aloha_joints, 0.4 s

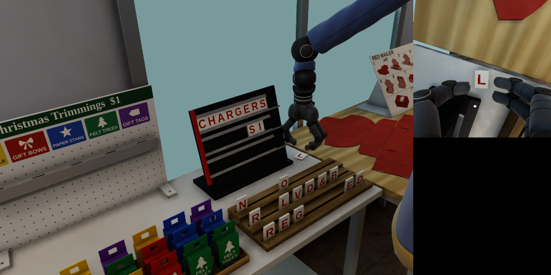R joints 91 58 -122 100 -59 -5 -55, 677 -473 33, -1 0 -100, -100 -9 1, 42, tips 0 -34 160, 15 31 159, -15 31 159. Torso joints 846. Camera 78 490 627, 69 -58 -43, -67 -74 -9
[1.582, 1.015, -2.136, 1.747, -1.028, -0.088, -0.951, 0.28, 0.000, -0.034, 0.160, 0.015, 0.031, 0.159, -0.015, 0.031, 0.159, 0.846]

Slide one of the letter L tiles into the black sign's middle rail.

[1.572, 1.010, -2.136, 1.737, -1.019, -0.090, -0.955, 0.29, 0.000, -0.034, 0.159, 0.015, 0.033, 0.161, -0.015, 0.033, 0.161, 0.846]
